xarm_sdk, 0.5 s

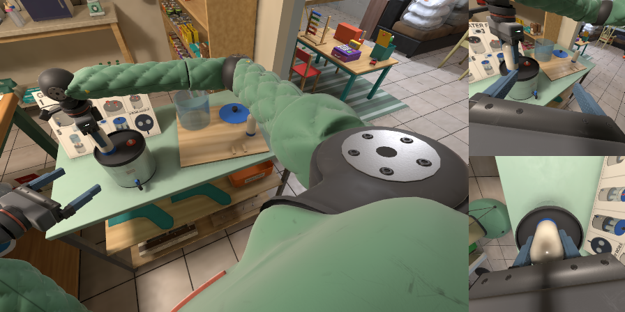R 793 -72 224, 0 0 -100, 99 -16 0, 48. L 591 35 295, 38 -87 -29, -92 -38 -7, 110. Base. Camera 116 -56 732, 44 -45 -78, -71 -70 0
right.set_servo_cartesian([792.6, -72.1, 224.1, 180.0, -0.1, 80.9])
right.set_gripper_position(367)
left.set_servo_cartesian([591.2, 34.6, 294.5, -167.5, -72.4, -79.4])
left.set_gripper_position(850)
base.move(0.0, 0.0, 0.0)

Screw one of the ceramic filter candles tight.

right.set_servo_cartesian([792.4, -71.5, 221.5, 180.0, -0.1, 17.2])
right.set_gripper_position(290)
left.set_servo_cartesian([591.3, 34.5, 294.6, -167.5, -72.4, -79.4])
base.move(-0.1, -0.1, 0.0)
